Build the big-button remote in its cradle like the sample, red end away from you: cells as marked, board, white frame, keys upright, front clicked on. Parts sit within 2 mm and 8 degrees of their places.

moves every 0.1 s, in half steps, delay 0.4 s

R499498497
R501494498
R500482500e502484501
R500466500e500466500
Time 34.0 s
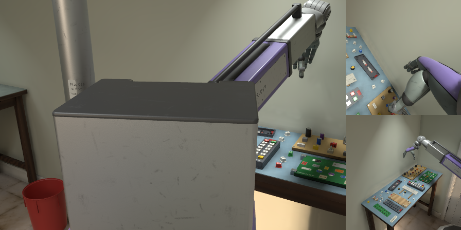C519 R605570553500600500519500598093t515490622i521603619m504605623r487605619l472601598e588528507

R498450499e500452500
R499440497e500444500
R499444497e500448500
R499456497e500458500
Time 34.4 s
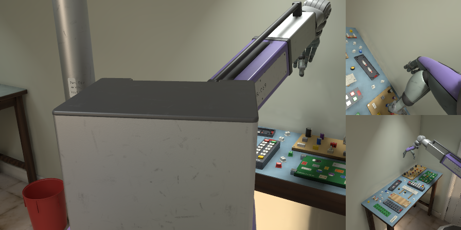C519 R605567553500600500519500598093t515490622i521603619m504605623r487605619l472601598e588524507

R499456497e500458500
R500450500e502452501
R500450500e502452501
R498456499e500456500
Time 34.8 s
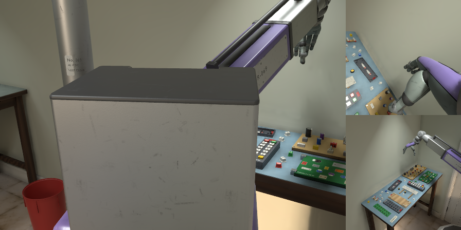C519 R605556553500600500519500598093t515490622i521603619m504605623r487605619l472601598e588514507

R499464497e498464499
Re499478497
R501492498
hold
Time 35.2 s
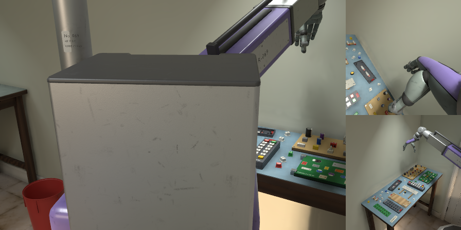C519 R605548553500600500519500598093t515490622i521603619m504605623r487605619l472601598e588507507

hold
hold
hold
B500502498
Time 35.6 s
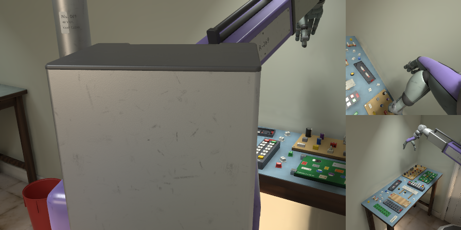C519 R605545553500600500519500598093t515490622i521603619m504605623r487605619l472601598e588502507

B499509492
B498521483
B497534473
B497544463
B496553456
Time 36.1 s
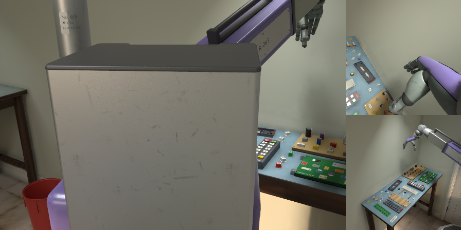C519 R606545552500600500519500598093t515490622i521603619m504605623r487605619l472601598e588502506

B496559450
B496562448
B497564446
B496564446
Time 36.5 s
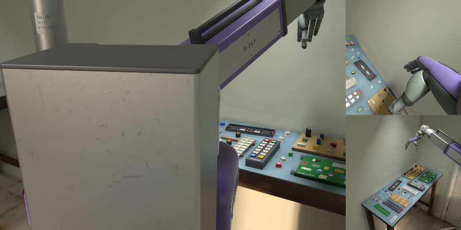C519 R604545544500600500528500596093t515490622i521603619m504605623r487605619l472601598e580502499

B496558451
B496552457
B497544463
B498534472
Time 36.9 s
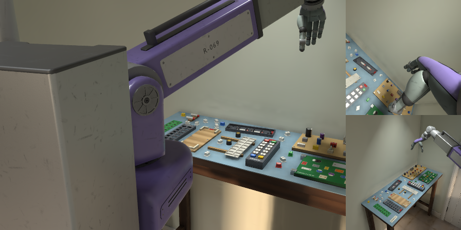C519 R599545532500600500541500591093t515490622i521603619m504605623r487605619l472601598e572502492

B498522481
B499509492
hold
hold
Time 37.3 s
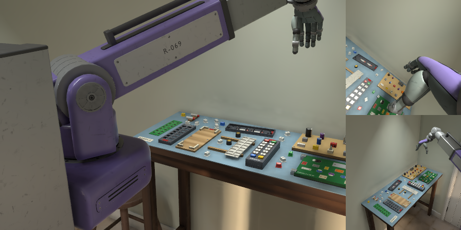C519 R593544522500600500553500585093t515490622i521603619m504605623r487605619l472601598e561502485

hold
hold
R494498506497498501500
R487500518495494501500
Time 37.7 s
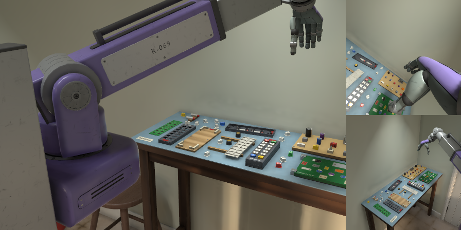C519 R592545519500600500556500583093t515490622i521603619m504605623r487605619l472601598e558502483

R470500550489486503500
R453500579483476506500
R437502607475468506500
R429502620472464504500
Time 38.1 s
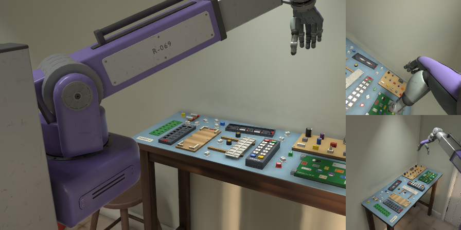C519 R591545520500600499555501583093t515490622i521603619m504605623r487605619l472601598e558502485

R422502628468462502500
R422502628468460502500
R429502616471464502500
R439502599477470500500
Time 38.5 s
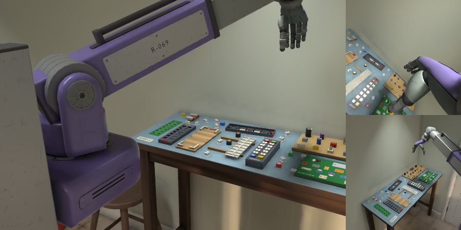C519 R584545533498599488543512590093t515490622i521603619m504605623r487605619l472601598e556500499

R456502567486478501500
R475500534493488500500
R491498511
hold
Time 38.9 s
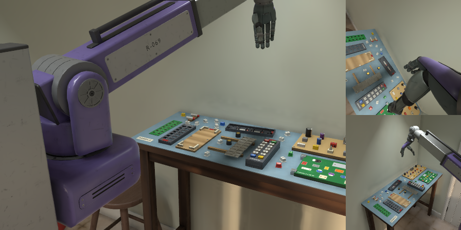C519 R568546560503594465516534593093t515490622i521603619m504605623r487605619l472602598e547497536

hold
hold
hold
hold
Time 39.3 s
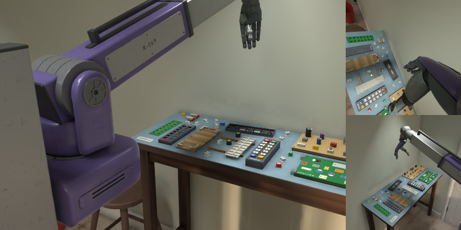C519 R563546567506591460509539591093t515490622i521603619m504605623r487605619l472602598e545496543

hold
hold
hold
R499496495
R500496493
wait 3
R500504500t500503500i500497501m500497500r500497500l500498501
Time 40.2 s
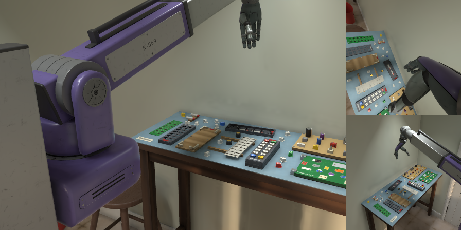C519 R563546566506592460509539592093t515490622i521603619m504605623r487605619l472602598e545496542

R502518504503502499500t500506500i500494502m500493500r500494500l500496502
R507550511509508501500t500509500i500491503m500490500r500491500l500493503
R510580518513512501500t500511500i500490503m500489500r500490500l500494503
R515610523518516501500t500505501i500498501m500499500r500494500
R516626528521520501500t501525499i499488502m500493500r500495500l501496502
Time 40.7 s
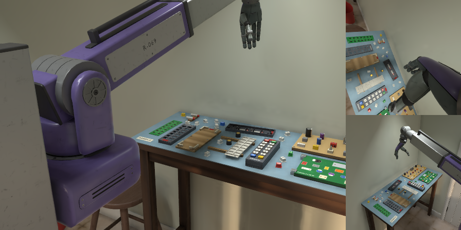C519 R563548567506592461510539592093t515493622i521601620m504602623r488602620l472599599e546498542

R518634529523522500500t500501500i500498501m500498500r500499500l500504498
R518636532523520500500t500499499i500498500m500496500r500498500l500503499
R518636532523520500500l500498501
R517636531524520498500i500501500
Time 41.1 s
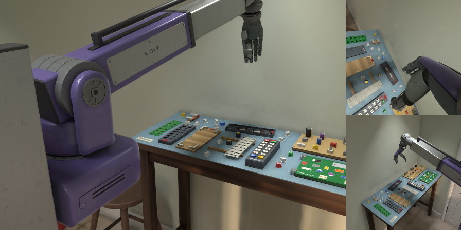C519 R566568572502595470519529594072t515506623i521592622m504594623r488593620l472593603e547516541

R517636531524520495500
R515630530524520495500
R512616526521518496500
R511594521515514498500
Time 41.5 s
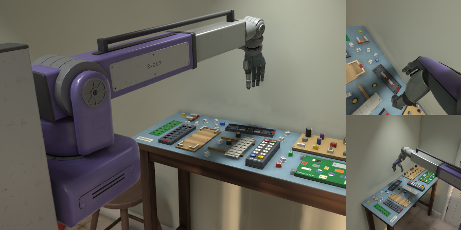C519 R569592578498598483530517594069t515505622i521590622m504591623r488591620l472594602e548535541

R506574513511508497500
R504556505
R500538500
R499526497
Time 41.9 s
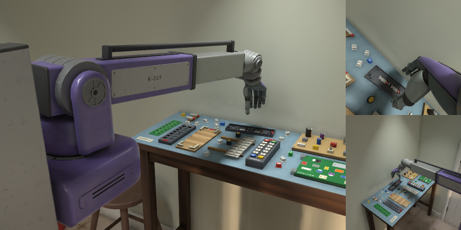C519 R572618585499600498543503590070t515505622i521590623m504590623r488591620l472591603e547564541

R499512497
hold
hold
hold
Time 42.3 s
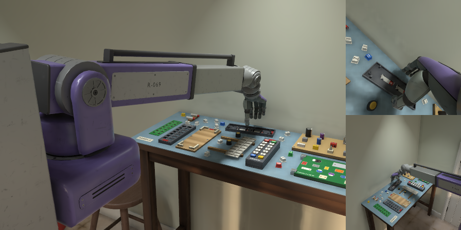C519 R573627586500600500544500590070t515505622i521590623m504590623r488591620l472591603e547573541

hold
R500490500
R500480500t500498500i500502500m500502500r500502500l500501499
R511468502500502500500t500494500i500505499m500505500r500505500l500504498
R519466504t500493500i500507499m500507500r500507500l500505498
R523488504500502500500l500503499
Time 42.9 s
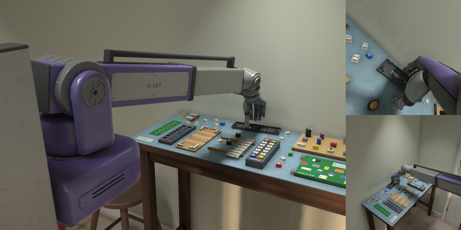C519 R573628586500600500544500590070t515505622i521590623m504590623r488591620l472591603e547573541

R519516504500502500500l500502499
R511528502
R504524500
R501512498
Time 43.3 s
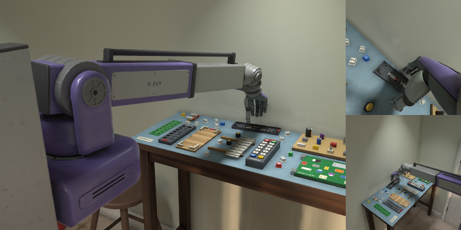C519 R575623587500600500545500589081t515499622i521595621m504596623r488597620l472595602e550569542

hold
hold
hold
hold
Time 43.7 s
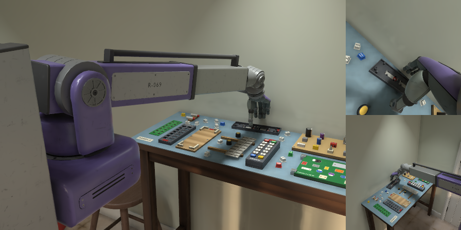C519 R577628587500600500546500589084t515498622i521597621m504597623r488598620l472596601e551573543

R496498500t500496500i500503499m500504500r500503500l500502499
R494498503t500493500i500506498m500507500r500507500l500505497
R492498505t500493500i500506498m500507500r500504500
R494498503r500503500
Rr500502500
hold
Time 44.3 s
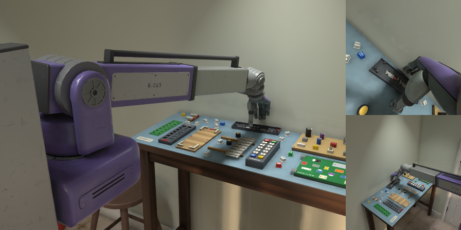C519 R577628588500600500546500589088t515496622i521599621m504599623r488600620l472598601e550573543

hold
hold
hold
hold
